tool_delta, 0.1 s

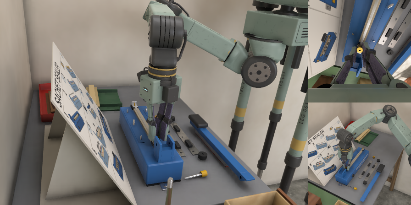R 31 343 606, 0 100 0, 81 0 59, 14. Base. Camera 1201, 3 40 92, 100 -7 0

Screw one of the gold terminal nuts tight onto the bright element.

R500500500499500502496 B500500500
